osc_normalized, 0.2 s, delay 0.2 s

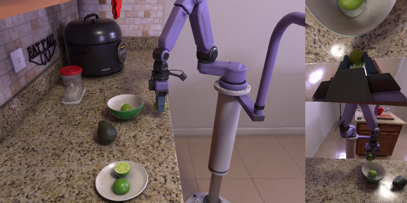R 348 166 50, 0 0 -100, 10 -99 0, 44. Camera 385 1002 512, -1 -88 -47, -100 1 -1

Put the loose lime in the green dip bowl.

[0.232, 0.005, 0.121, 0.000, 0.000, 0.000, 0.12]
